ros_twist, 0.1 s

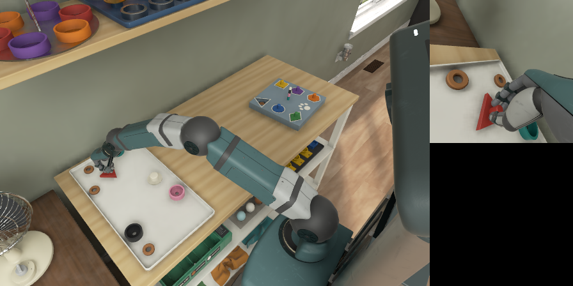R 787 152 35, 3 -8 -100, 95 30 0, 8, tips 15 35 124, 24 57 125, 6 58 125. Base. Camera 16 422 898, 45 -53 -72, -78 -63 -2

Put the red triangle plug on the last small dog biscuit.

twist: {linear: {x: 0.000, y: 0.000, z: 0.000}, angular: {x: 0.41, y: 0.08, z: -0.58}}
gripper: {position: 0.000}
thumb: {thumb_x: 0.000, thumb_y: 0.000, thumb_z: 0.000}
index: {index_x: 0.000, index_y: 0.000, index_z: 0.000}
middle: {middle_x: 0.000, middle_y: 0.000, middle_z: 0.000}
cmd_vel: {linear: {x: 0.000, y: 0.000}, angular: {z: 0.00}}
